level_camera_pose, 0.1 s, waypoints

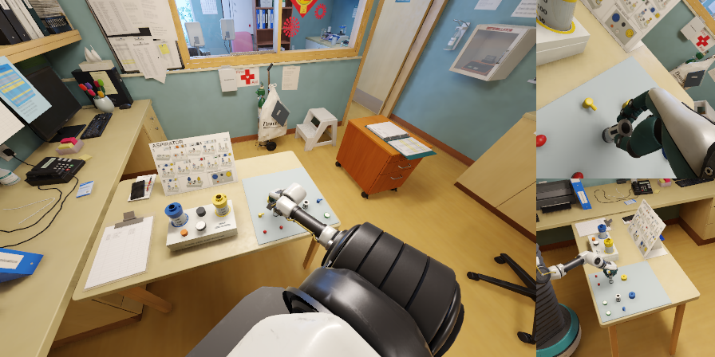R 34 728 524, 0 100 0, -52 0 85, 17, tips 15 28 124, 24 60 126, 6 62 126, -10 41 61, -22 40 56. Base. Head -43 45. Camera 1561, 0 71 70, 100 0 0
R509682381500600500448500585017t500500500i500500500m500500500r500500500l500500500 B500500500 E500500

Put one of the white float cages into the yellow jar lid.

R487657380500600500439500579002t501506499i499495499m500497499r500500499l501501499 B500501501 E503500
